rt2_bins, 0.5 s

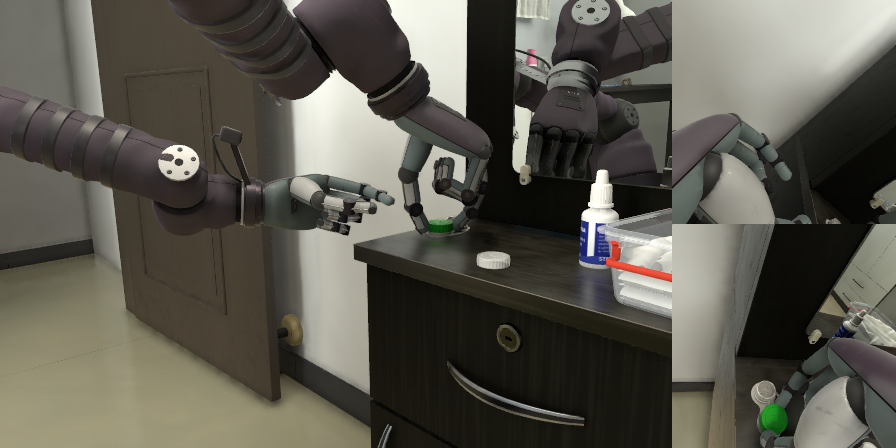R 723 -402 639, 16 13 -98, 63 -78 0, 12, tips 15 23 139, 15 61 140, 7 37 66, -9 36 58, -23 36 52. L 767 -293 644, 10 -99 -12, -99 -10 0, 22, tips 15 -15 140, 15 -69 141, 6 -35 80, -9 -32 70, -22 -32 63. Camera 92 -680 789, 81 54 -21, 55 -84 -4

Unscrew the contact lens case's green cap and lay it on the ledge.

0 145 130 128 128 128 56 255 128 128 128 128 128 128 128 128 128 128 128 128 128 128 128 128 128 128 128 128 128 205 128 128 128 128 128 128 128 128 128 128 128 128 128 128 128
